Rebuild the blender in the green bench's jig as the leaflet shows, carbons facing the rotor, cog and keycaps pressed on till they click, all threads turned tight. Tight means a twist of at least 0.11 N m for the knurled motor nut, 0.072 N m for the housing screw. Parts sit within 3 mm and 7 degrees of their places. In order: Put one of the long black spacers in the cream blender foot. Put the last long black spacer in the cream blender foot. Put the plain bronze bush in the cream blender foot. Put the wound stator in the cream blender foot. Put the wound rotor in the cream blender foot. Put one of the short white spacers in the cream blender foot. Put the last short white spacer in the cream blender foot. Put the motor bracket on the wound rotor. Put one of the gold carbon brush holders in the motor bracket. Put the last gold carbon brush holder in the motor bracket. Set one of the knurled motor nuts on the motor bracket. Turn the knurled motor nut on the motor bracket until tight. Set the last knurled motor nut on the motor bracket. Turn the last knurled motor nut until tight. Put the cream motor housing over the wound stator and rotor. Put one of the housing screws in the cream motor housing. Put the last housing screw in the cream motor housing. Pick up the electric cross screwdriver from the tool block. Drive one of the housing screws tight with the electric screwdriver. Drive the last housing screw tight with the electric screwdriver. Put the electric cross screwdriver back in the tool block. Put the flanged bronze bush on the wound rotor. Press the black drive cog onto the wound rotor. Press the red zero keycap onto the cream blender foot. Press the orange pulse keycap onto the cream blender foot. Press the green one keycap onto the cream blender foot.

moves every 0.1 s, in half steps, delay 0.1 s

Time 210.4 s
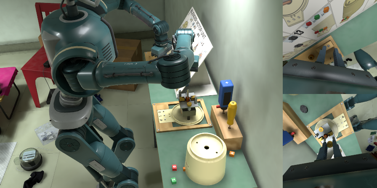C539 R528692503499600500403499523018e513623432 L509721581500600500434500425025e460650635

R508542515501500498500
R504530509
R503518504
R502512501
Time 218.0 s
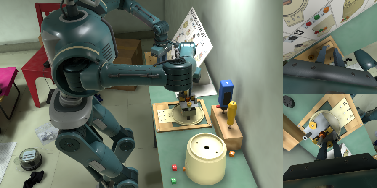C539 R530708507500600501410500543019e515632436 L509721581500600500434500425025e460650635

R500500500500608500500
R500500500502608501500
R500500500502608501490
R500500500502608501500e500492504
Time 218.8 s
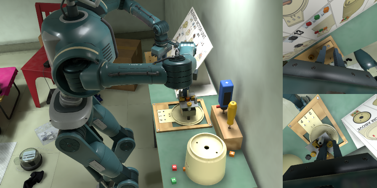C539 R530708507500600501541500591019e515630437 L509721581500600500434500425025e460650635

R500500500500442500500
R500500500500400500500
R500500500500392500500
R500500500500390500500
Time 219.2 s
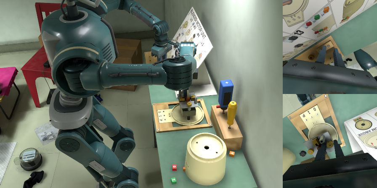C539 R530708507500600501503499600026e515631436 L509721581500600500434500425025e460650635

R500500500498392499500e500496500
R500500500499392497500
R500500500500392500500
R500500500500392500500
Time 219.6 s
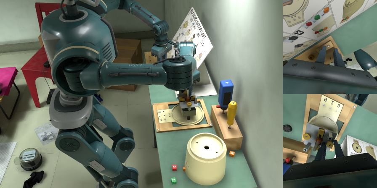C539 R530708507500600501425500566026e515631436 L509721581500600500434500425025e460650635

R500500500500406500486
R500500500500478500500
R500500500500558500500
R500500500500600500500e500490504
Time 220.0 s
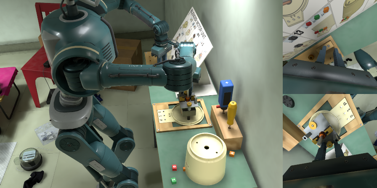C539 R530708507500600501410500543026e515632436 L509721581500600500434500425025e460650635

R500500500500608500500
R500500500502608501500
R500500500502608501500
R500500500502608501500
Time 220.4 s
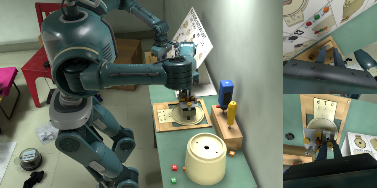C539 R530708507500600501465499594019e515630436 L509721581500600500434500425025e460650635

R500500500500610500492
R500500500500608500500
R500500500502600501500
R500498500502564501500
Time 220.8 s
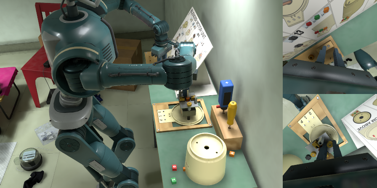C539 R530708507500600501541499591019e515630436 L509721581500600500434500425025e460650635

R500498500500526500500
hold
hold
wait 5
R500496500500456500510
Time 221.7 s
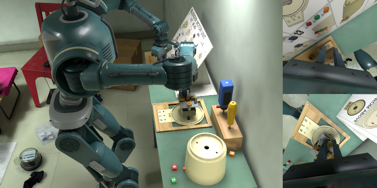C539 R530708507500600501558499581019e515631436 L509721581500600500434500425025e460650635

R500496500500414500507e500494500
R500498500500394500500
R500502500498392499500
R498502499498392499500
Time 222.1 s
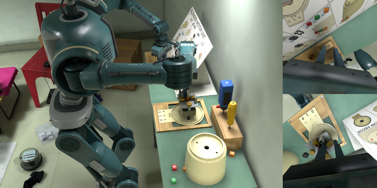C539 R530708507500600501513499599026e515630436 L509720581500600500434500425025e460649635

R500500500500392500500
R500500500500392500500
R500500500500392500500
R500500500498392499500
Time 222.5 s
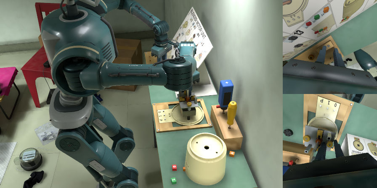C539 R530708507500600501439499579026e515631436 L509721581500600500434500425025e460650635

R500500500498406499486e500498500
R500500500500478500500
R500500500502558501500
R500500500502600501500
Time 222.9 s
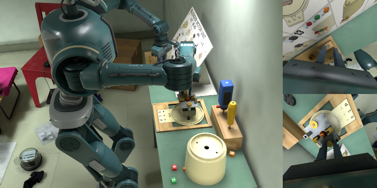C539 R530708507500600501407500536019e515631436 L509721581500600500434500425025e460649635

R500500500500608500500e500492504
R500500500500608500500
R500500500502608501490
R500500500502608501500
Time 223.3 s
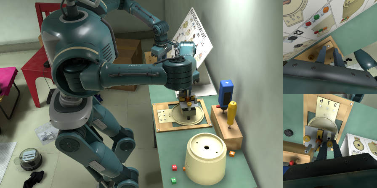C539 R530708507500600501457500590019e515630436 L509721581500600500434500425025e460650635

R500500500502608501500
R500500500500608500500
R500500500500594500510
R500500500500522500507e500494500
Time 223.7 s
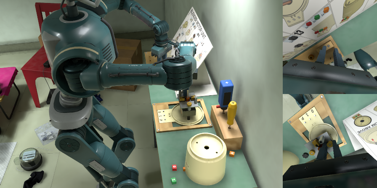C539 R530708507500600501532499595019e515630436 L509721581500600500434500425025e460650635

R500500500500444500500
R500500500500400500500
R500500500500390500500
R500498500500392500500
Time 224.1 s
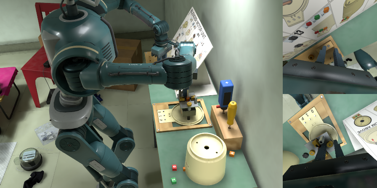C539 R530708507500600501513499599026e515630436 L509721581500600500434500425025e460650635

R498500499498392499500
R500500500498392499500
R500500500500392500500e499496497
R500500500500392500500
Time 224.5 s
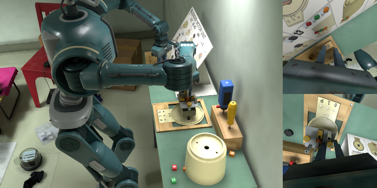C539 R530708507500600501439500580026e515631436 L509721581500600500434500425025e460650635

R500500500500406500486
R500500500500478500500
R500500500500558500500
R500500500500600500500
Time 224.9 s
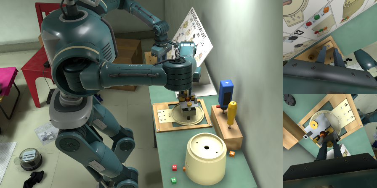C539 R530708507500600501407499537019e515631436 L509721581500600500434500425025e460650635

R500500500500608500500
R500500500500608500500e500492504
R500500500502608501490
R500500500502610501500
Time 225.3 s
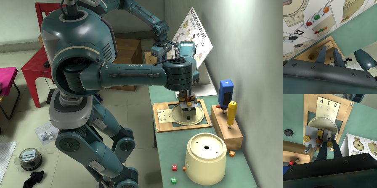C539 R530708507500600500456500590019e515631436 L509721581500600500434500425025e460650635

R500498500502608501500
R500498500500608500500
R500498500500594500510
R500498500500522500507
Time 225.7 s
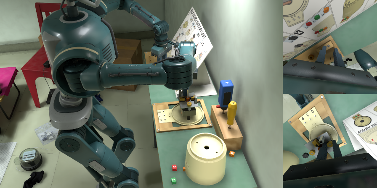C539 R530708507500600501532499595019e515630436 L509721581500600500434500425025e460650635

R500498500500442500500
R500502500500402500500e500498500
R500502500500392500500
R500500500498392499500
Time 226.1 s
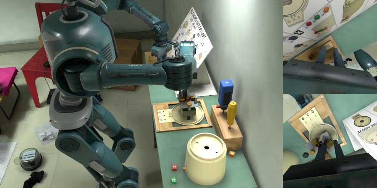C539 R530708507500600501513499599026e515630436 L509721581500600500434500425025e460650635

R498500499498390499500
R500500500500392500500
R501500498500392500500
R501500498500392500500
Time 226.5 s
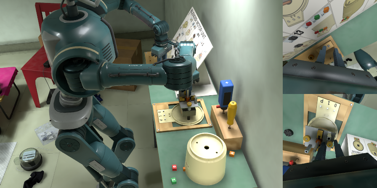C539 R530708507500600501439499579026e515631436 L509721581500600500434500425025e460650635

R500500500500404500486e500496500
R499500502500476500500
R499498502500558500500
R499498502500600500500
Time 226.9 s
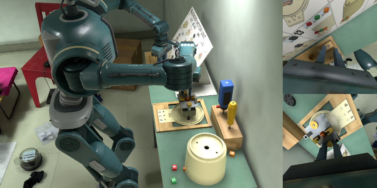C539 R530708507500600501407499537019e515631436 L509721581500600500434500425025e460650635

R500498500500610500500
R500498500503608499500
R500498500503608499490
R500498500502608501500e500490504
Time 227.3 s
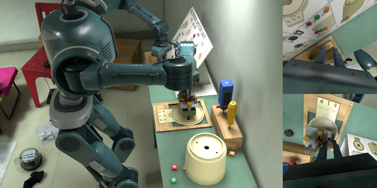C539 R530708507500600501456499590019e515631436 L509721581500600500434500425025e460650635

R500498500500610500500
R500498500500608500500
R501498498500594500510
R501498498500520500507
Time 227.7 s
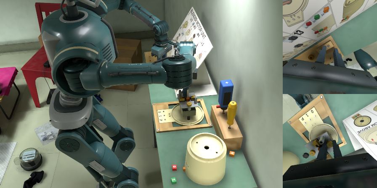C539 R530708507500600501533499594019e515629436 L509721581500600500434500425025e460650635

R500498500500442500500
R500502500500400500500
R500502500500392500500
R500500500498392499500
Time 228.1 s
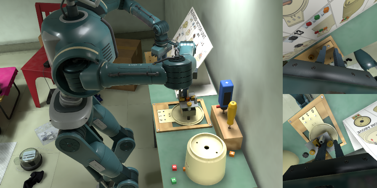C539 R530707507500600501512499599026e515630436 L509721581500600500434500425025e460650635

R500500500498392499500
R500500500498392499500e500496500
R500500500500394500500
R500498500500392500500
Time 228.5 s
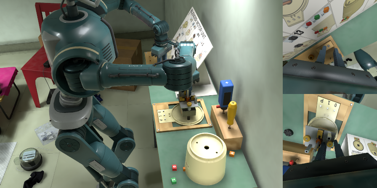C539 R530708507500600501439500579026e515631436 L509721581500600500434500425025e460650635

R500500500500406500486
R500500500500478500500
R500500500500558500500
R500500500500600500500
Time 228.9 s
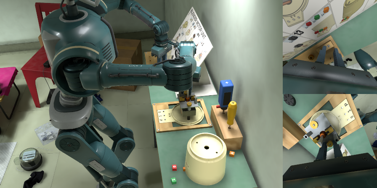C539 R530707507500600501407500537019e515631436 L509721581500600500434500425025e460650635

R500500500500608500500e500492504
R500500500502608501500
R500500500502610501500
R500500500502608501500
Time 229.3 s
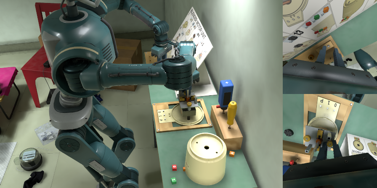C539 R530707507500600501456499590019e515630436 L509721581500600500434500425025e460650635

R500500500500608500500
R500500500500610500500
R500500500502602501500
R500500500502566501500e500494500
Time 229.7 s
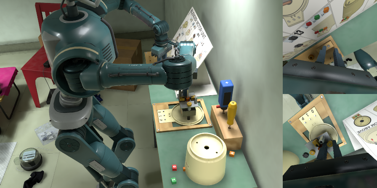C539 R530707507500600501532499595019e515630436 L509721581500600500434500425025e460650635

hold
hold
hold
hold
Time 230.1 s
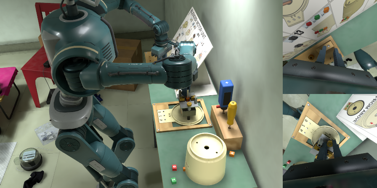C539 R530707507500600501558499581019e515629436 L509721581500600500434500425025e460650635

hold
hold
R499502497
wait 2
R499502497498458499510
R499502497498414499507
R500500500498392499500
